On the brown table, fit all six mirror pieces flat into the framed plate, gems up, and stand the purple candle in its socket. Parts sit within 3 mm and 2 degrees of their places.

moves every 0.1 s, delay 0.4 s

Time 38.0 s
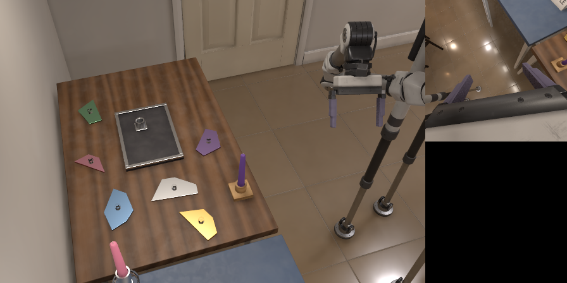C547 R598696444501577436400499497110e610725532

hold
B500499500
B501496500
B502492500
B503487500
B504482500
B505478500
B506474500
B507471500
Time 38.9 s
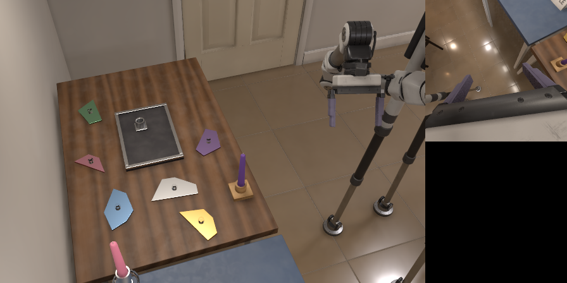C547 R597696445501577436400499497110e609725533

B507467500
B508464500
B509461500
B509459500
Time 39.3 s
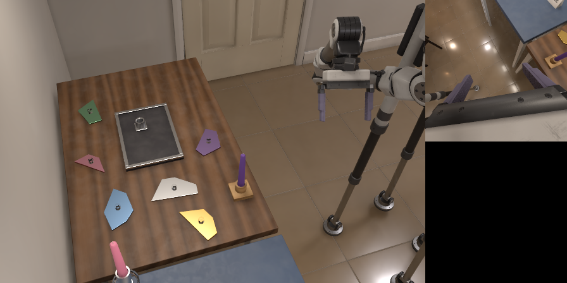C547 R591696451501577436400499497110e603725538

B510457500
B510455500
B511453500
B510452499
